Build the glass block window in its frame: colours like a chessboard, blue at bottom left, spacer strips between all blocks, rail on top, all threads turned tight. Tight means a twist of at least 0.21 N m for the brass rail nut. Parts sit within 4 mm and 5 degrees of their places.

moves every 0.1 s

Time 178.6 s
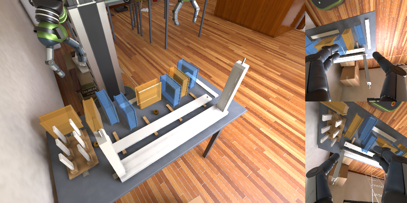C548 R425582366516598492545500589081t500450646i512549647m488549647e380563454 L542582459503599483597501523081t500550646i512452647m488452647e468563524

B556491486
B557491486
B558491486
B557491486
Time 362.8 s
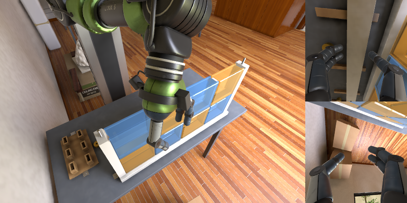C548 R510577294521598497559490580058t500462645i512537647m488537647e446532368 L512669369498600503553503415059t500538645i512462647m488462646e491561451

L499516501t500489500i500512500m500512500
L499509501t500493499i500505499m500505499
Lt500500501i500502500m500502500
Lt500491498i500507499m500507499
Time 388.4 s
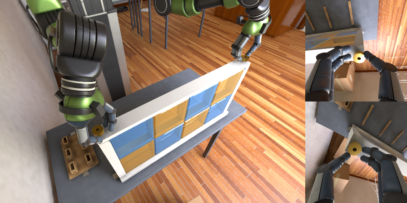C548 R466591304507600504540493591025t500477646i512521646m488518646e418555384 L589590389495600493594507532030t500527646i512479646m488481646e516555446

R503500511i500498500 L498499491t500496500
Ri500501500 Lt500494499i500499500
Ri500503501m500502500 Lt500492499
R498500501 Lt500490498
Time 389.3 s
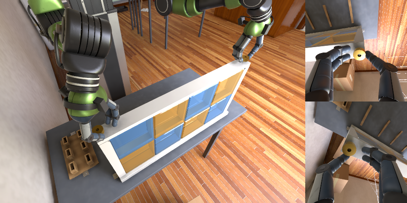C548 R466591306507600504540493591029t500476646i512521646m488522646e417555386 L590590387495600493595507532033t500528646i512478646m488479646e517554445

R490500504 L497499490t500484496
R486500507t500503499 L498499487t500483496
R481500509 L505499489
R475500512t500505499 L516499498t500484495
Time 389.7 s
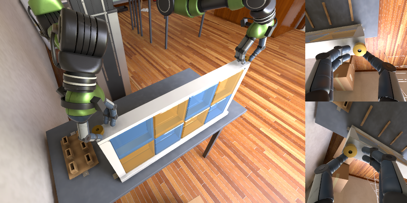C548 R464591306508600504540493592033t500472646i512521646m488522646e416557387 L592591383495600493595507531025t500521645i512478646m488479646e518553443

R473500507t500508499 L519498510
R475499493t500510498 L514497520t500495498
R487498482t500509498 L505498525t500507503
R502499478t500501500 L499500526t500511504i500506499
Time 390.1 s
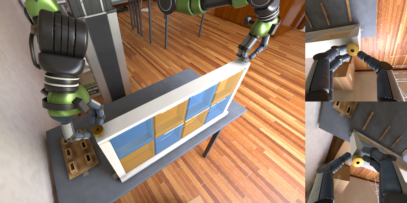C548 R456591305508600505540493591026t500480644i512521646m488524647e412557388 L595590387494600492595508531022t500513643i512471648m488478646e520552444

R514500481t500497501 L490502520t500511503i500510498
R521500484m500491498 L479501510t500506501i500509498m500507499
R522500495m500486498 L476501497i500503499m500511498
R522499509m500487498 L483499485i500499500m500510498
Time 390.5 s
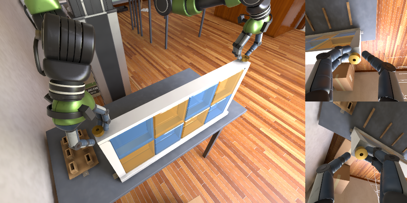C548 R462591301507600505540492591033t500478645i512530648m488524647e417555383 L590590391494600493595508531027t500523645i512480646m488477647e516555448

R513500519i500490498m500494499 L494500478i500498501m500503500
R499500522i500491498m500501500 L502499475m500499500
R486500519i500498500 L510499480
R477500515 L520499491t500493499m500498500
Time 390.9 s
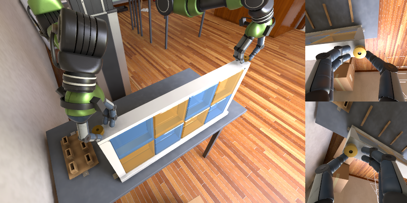C548 R464590306508600504540494592031t500472646i512520646m488520646e416556387 L591591384494600493595508532032t500528646i512478647m488479646e518553443

R473501507t500506499i500502501 L521498506t500493499
R475500493t500509498 L514497518t500498500
R485499482t500508498i500501500 L504498525
R501498479t500502500 L498499527t500501500i500507498
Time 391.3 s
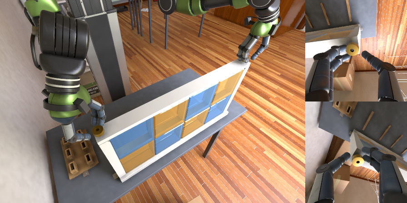C548 R456591305508600505540493591029t500478645i512522647m488526647e413557388 L595590387494600493595508531031t500522646i512470648m488477646e520552444

R513499481t500499501 L490501520t500501500i500510497m500501500
R521500484m500490498 L479501509i500510498
R522499495t500499500m500486498 L476501497i500503500m500511498
R522499510i500493499m500487498 L483500485i500499501m500510498
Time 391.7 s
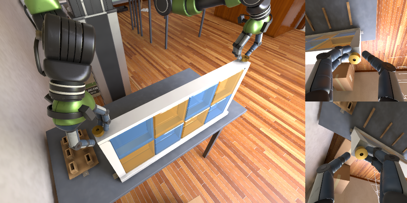C548 R462591301507600505540492591033t500477646i512530648m488524647e417555383 L590590391494600493595508531027t500523646i512481646m488477647e516555447

R513500520i500489498m500494499 L494499478m500503500
R499500522i500491498m500501500 L502499475m500499500
R486500518i500498499 L505499483i500499500
R477500515i500501500m500503500 L506499500t500493499
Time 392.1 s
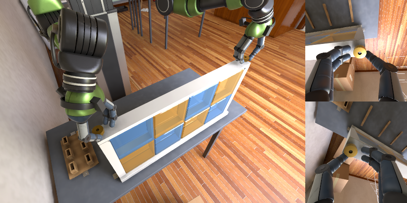C548 R464590306508600504540494592031t500472647i512520646m488520646e416556387 L591591385494600493595507532032t500528646i512479647m488479646e518553443

R479501508t500506499 L505498513t500492498
R490500497t500509498m500501500 L503497515
R500498490t500509498
R505498489t500507498
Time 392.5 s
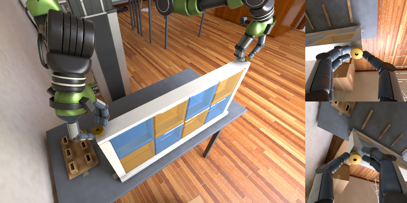C548 R459591306508600504540493591028t500476645i512521646m488522646e414557387 L592590387495600493595507531028t500523645i512478647m488478646e518553445

Rt500505499 Lt500497499
hold
Lt500499500
Rt500501500
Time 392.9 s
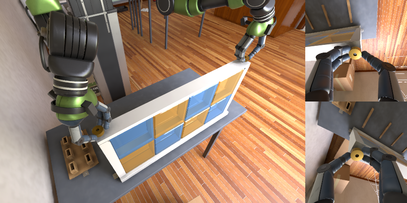C548 R461591304507600505540493591024t500480645i512521646m488522646e415556386 L593591387494600493595508531025t500520644i512478647m488478646e518553445

R498499502 Lt500500501
Rt500499500 Lt500501501
R498500502
Rt500499500
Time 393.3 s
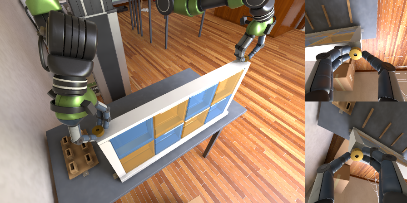C548 R461591304507600505540493591026t500479645i512522646m488522646e415556386 L592591388494600493595508531027t500522646i512478647m488478646e518553445

L500499501t500501500
Rt500499500
hold
Rt500499500
hold
R501499501 L497499502
R509499504 L490499507
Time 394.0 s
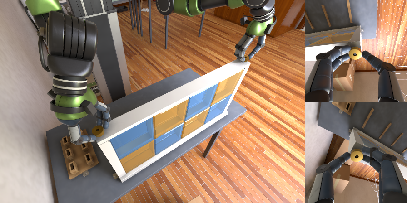C548 R461591304507600505540493591027t500477645i512522646m488522646e415556386 L593590388494600493595508531028t500523646i512478647m488478646e518553445

R516499506 L483499510
R509500510 L485499503
R497500512t500502500 L493499491
R484500514t500504500 L500500481
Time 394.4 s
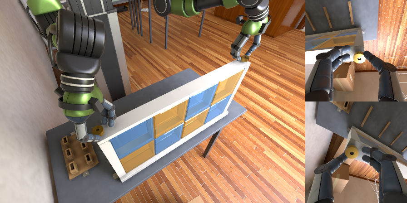C548 R464591306508600504540493591033t500471646i512522646m488522646e416556387 L589590389495600493595507532032t500527646i512478647m488478646e516555447

R477501512t500507499 L506500477t500495499
R475501499t500511498 L515500485t500493498
R479501485t500513497 L523499498t500491498
R492499478t500510498 L520498511t500493498
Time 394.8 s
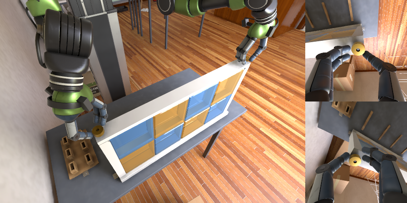C548 R457591306508600504540493591027t500478645i512522646m488522646e413558389 L593591384494600493595508531028t500523645i512478647m488478646e520552442

R505499480t500501500 L511499520t500499500
R517500484t500497501m500494499 L502499524t500502501
R522500488t500496501m500488498 L495500524i500510498
R523500502i500499500m500485497 L483500516i500511497
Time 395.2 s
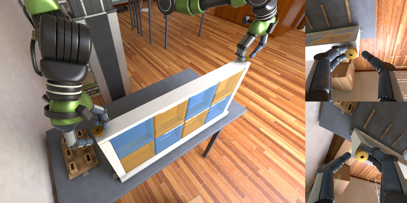C548 R460591301507600506540492591034t500478645i512529647m488529648e416555384 L595590390494600492595508531033t500522646i512475647m488469648e519553445

R520499516i500492499m500487497 L475500504m500511498
R507500522i500489498m500495499 L479500490i500501500m500512498
R492499522i500494499m500502501 L488499482i500498501m500506499
R481499517i500499500m500504501 L499498478m500501500
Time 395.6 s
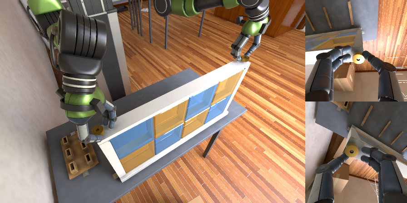C548 R465591305508600504540493592030t500473646i512521646m488518646e416556386 L590591389495600493595507532028t500525646i512480646m488480646e516555447

R475501514i500501500 L504498477t500498499m500498500
R475501500501500500500t500510498 L514499486t500494498
R479501485t500512497 L523499498t500492498
R492499478t500509497 L521499512t500493499m500499501
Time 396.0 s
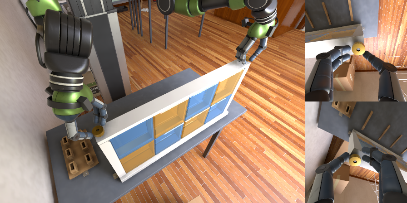C548 R457591306508600504540493591027t500477645i512521646m488522646e413558389 L593591384494600493595507531028t500523645i512478647m488479646e520552442

R506499479t500501500 L511500520t500499500
R517500483t500498501 L502500524
R522500489t500497501m500488498 L494500524i500510498
R523500503m500485498 L483501516t500501500i500511497m500506498
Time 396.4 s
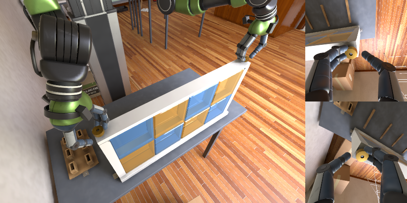C548 R460591301507600506539492592034t500478645i512529647m488529648e416555384 L595590390494600492595508531033t500522645i512475647m488469648e519553445

R520499516i500492499m500487498 L475501504i500507498m500511497
R507500522i500489498m500495499 L479500491i500501500m500511497
R493499521i500494499m500501500 L488499483i500498501
R481499517i500499500m500504501 L499498479m500500501
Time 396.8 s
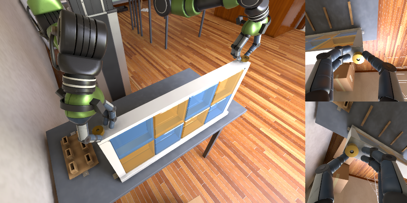C548 R465591305508600504540493592030t500473646i512521646m488518646e416556386 L590591389495600493595507532028t500525646i512480646m488480646e516555447

R475501514 L505498477t500498500m500498501
R474501500t500510498 L514499485
R479501485t500512498i500501500 L522499498t500493499
R492499478t500509499 L520499511t500494499
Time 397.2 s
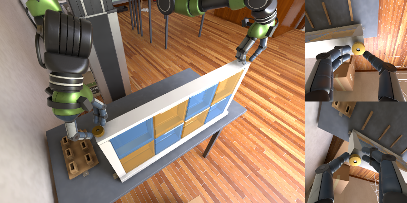C548 R457591306508600504540493592027t500477645i512521646m488522647e412558389 L593591384494600493595507531028t500524646i512478647m488479646e520552442

R506499479t500501500 L511500520t500498500
R517499484t500498500 L502500524t500501500
R522500489m500488497 L495500524i500510498
R523500503m500485497 L483500516i500511497
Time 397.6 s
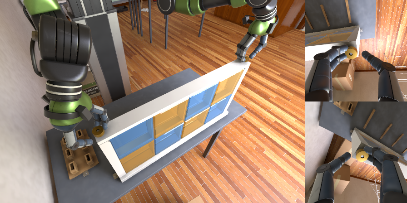C548 R460591301507600506539492592034t500478645i512529648m488530648e416555384 L595590390494600492595508531034t500523645i512475647m488469648e519553445

R520499516t500499501i500492499m500486497 L475501505i500507498m500510498
R507500522i500489498m500495499 L479500491i500501500m500511498
R493499522i500494499m500501500 L488499483i500498501
R481500517i500499500m500504501 L499498478m500501500
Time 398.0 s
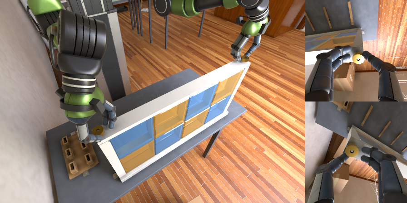C548 R464591305508600504540493592030t500472647i512521646m488518646e416556386 L590591389495600493595507532029t500525646i512480646m488480646e516555447

R475501514t500505498 L505498477m500498500
R475502500t500510498 L514499485t500494499i500499500
R479501486t500511497i500501500 L522499498t500493499
R492500478t500509498 L520499512t500494499
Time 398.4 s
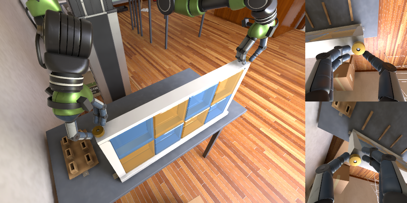C548 R457591306508600504540493592027t500477645i512521646m488522646e412558389 L593591384494600493595507531028t500523646i512478647m488478646e520552442

R506499479t500501500 L511500520t500499500
R517499483t500498501 L502500524t500501500
R522500489t500497501m500488498 L495500524i500510498
R523500503m500485498 L483500516i500511498m500506499
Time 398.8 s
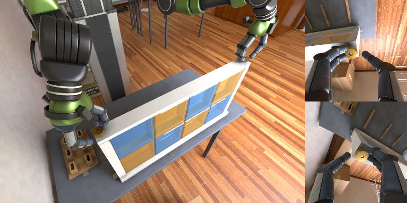C548 R460591301507600506539492592034t500478645i512529648m488530648e416555384 L595591390494600492595508531034t500523645i512475647m488469648e519553445

R520499516i500492499m500486497 L475500505i500507498m500511498
R507499522i500489498m500495499 L479500491i500501500m500512498
R493499522i500494499m500501500 L488500483i500498500m500506499
R482500519i500499500m500504501 L498499479i500498501m500500501
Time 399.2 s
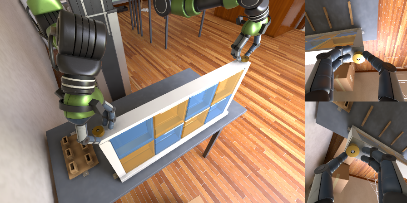C548 R464591305508600504540493592033t500469647i512521646m488518646e416556386 L589591389495600493595507532029t500526646i512480646m488480646e516555447

R477501515t500510498 L505499477m500498501
R477500499t500512497 L515499485t500493499
R480501484t500513497i500501500 L523499497t500491499
R492500478t500510497 L520499511t500493499
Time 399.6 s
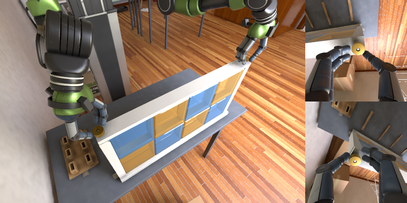C548 R457591306508600504540493591026t500478645i512521647m488521647e413558389 L594591384494600493595508531028t500523646i512478647m488479647e520552442

R505499481t500501500 L510500518t500499500
R512499494t500497501 L497500515t500501500
R513499504t500496501m500488498 L489500508t500502500i500510498
R509500508t500497501m500486497 L489500503i500511497m500502499
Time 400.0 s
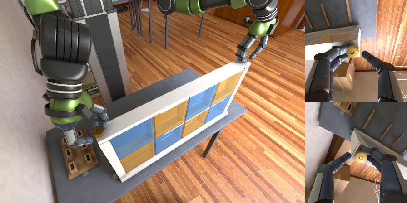C548 R459591303508600505540492592030t500479645i512522647m488528648e415556385 L594591388494600493595508531030t500522646i512474648m488476647e519553444

Rm500488497 L492499501i500508497
R501499504 Li500505498m500502499
hold
Li500502500
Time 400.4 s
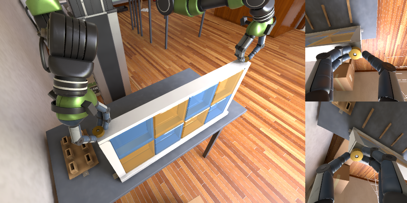C548 R461591304508600505540493591026t500477646i512522647m488519646e415556386 L593591388494600493595508531027t500523646i512481645m488478646e518553445

Rm500498500 Li500501500
hold
Rm500499500 Li500500501
R499499500m500499500 L499500500i500499501
Rm500501500 Li500498501
Li500498500
Rm500501500 Li500498500
hold
Rm500501500
hold
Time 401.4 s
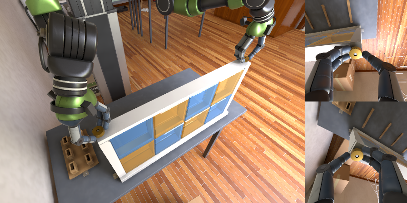C548 R460591304508600505540493591028t500477646i512522647m488521646e415556386 L593591387494600493595508531028t500523646i512478646m488478646e518553445

Rm500501500 L494499504
L486499510
L484499508
L489499497
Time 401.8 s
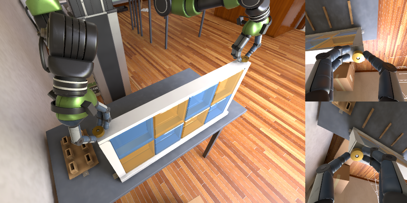C548 R461591304507600505540493591028t500477646i512522647m488522646e415556386 L589591389495600493595507532031t500526646i512478646m488478646e516555447

L496499485
L502499477t500496499
L510499479t500493498
L521499489t500490498
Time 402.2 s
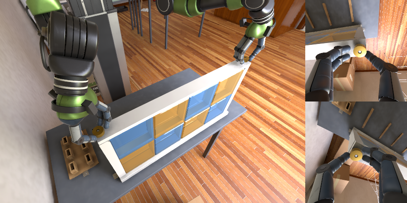C548 R461591304507600505540493591028t500476646i512522647m488522646e415556386 L592591384494600493595508532031t500526646i512478646m488478646e518553443

L523499504t500491498
L516498516t500496499
L505499524t500501500
L497499527t500503501i500509498
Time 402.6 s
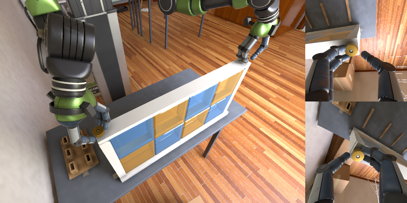C548 R460591304508600505540493591029t500477646i512522647m488523646e415556386 L595591387494600492595508531031t500521645i512470648m488476647e521552444

L488499522i500512498
L478500512i500511498
Rm500499500 L476500499i500505499m500509498
L484499486i500499500m500508498
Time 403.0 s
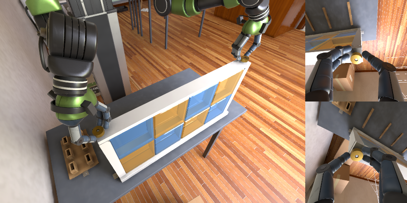C548 R461591304508600505540493591028t500477646i512522647m488522646e415556386 L590591391494600493595508532027t500523645i512481646m488478646e516555448

L494499479m500502500
L502499475
L510500478t500496499
L521500489t500492498m500499500
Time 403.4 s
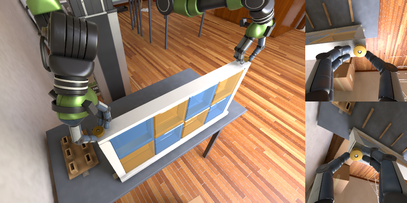C548 R461591304507600505540493591028t500476646i512522647m488522646e415556386 L592591384494600493595508532031t500527646i512479646m488479646e518553443

R498500500 L523499504t500492498
L515498517t500497499
L505498524t500500501
L497499528t500501501i500508499
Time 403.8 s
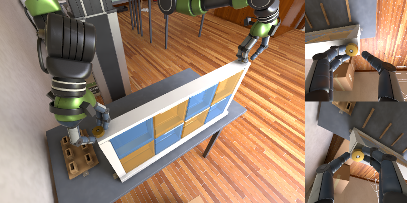C548 R460591304508600505540493591029t500477646i512522647m488522647e415556386 L595591387494600492595508531033t500522645i512470648m488475647e521552444

L489500522t500501501i500511498
L477500512t500501500i500511498m500506499
L476500499i500505499m500510499
L483499486i500499500m500509498
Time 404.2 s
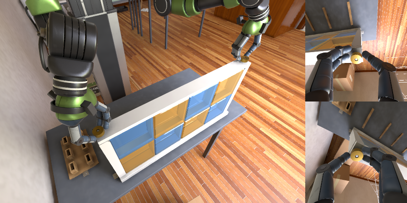C548 R461591304508600505540493591028t500477646i512522647m488522647e415556386 L590591391495600493595508532027t500523646i512481646m488478647e516555448

L494499479m500503499
L502499475m500499500
L510500479t500495499
L521499489t500492498
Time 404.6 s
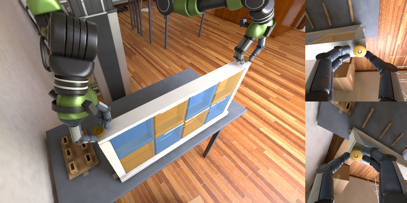C548 R461591304507600505540493591028t500477646i512522647m488522647e415556386 L592591384494600493595508532031t500526646i512478646m488478646e518553443

L522499504t500492498
L515498517t500497499
L504499524t500500501
L497499528t500502501i500507499
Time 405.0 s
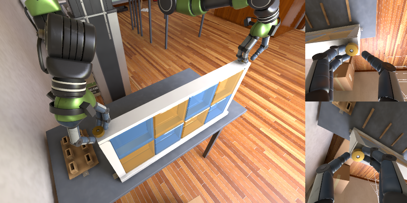C548 R460591304508600505540493591029t500477646i512522647m488523647e415556386 L595591387494600493595508531032t500522645i512469648m488477647e521552443

L493499519i500512498
L490500504i500512497m500504499
L491500494i500509498m500509498
L494499491i500501500m500510498
